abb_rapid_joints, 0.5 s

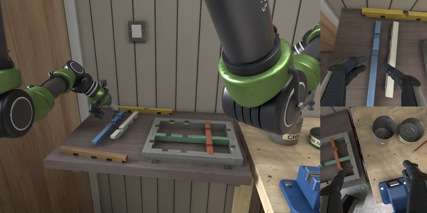R joints 6 29 82 47 -112 71, 663 -186 213, 29 14 -95, 41 -91 -1, 126, tips 0 -75 146, 12 74 147, -12 74 147. L joints 38 -16 111 44 -75 67, 432 396 73, 43 29 -86, 52 -86 -3, 33, tips 0 26 145, 12 -25 146, -12 -25 147. Torso joints 762. Base. Camera -79 -365 464, 69 63 -37, 67 -74 -1
T_ROB_R: MoveAbsJ [6.3,29.3,81.9,47.4,-111.7,71.2], vmax, fine, tool0;
T_ROB_R: g_MoveTo 126.1;
T_ROB_R: Set_thumb [0.0,-74.8,145.6];
T_ROB_R: Set_index [11.5,73.6,146.7];
T_ROB_R: Set_middle [-11.5,73.6,146.7];
T_ROB_L: MoveAbsJ [38.3,-15.9,111.2,43.7,-75.5,67.2], vmax, fine, tool0;
T_ROB_L: g_MoveTo 33.4;
T_ROB_L: Set_thumb [0.0,25.5,145.2];
T_ROB_L: Set_index [11.5,-25.0,146.4];
T_ROB_L: Set_middle [-11.5,-24.8,146.5];
Set_torso [762.2];
Set_base [0.0,0.0,0.0];

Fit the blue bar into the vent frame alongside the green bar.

T_ROB_R: MoveAbsJ [6.3,29.3,82.0,47.4,-111.8,71.2], vmax, fine, tool0;
T_ROB_L: MoveAbsJ [35.8,-4.3,99.9,38.2,-88.2,81.0], vmax, fine, tool0;
T_ROB_L: Set_thumb [0.0,25.2,144.5];
T_ROB_L: Set_index [11.5,-24.5,146.4];
T_ROB_L: Set_middle [-11.5,-24.3,146.6];
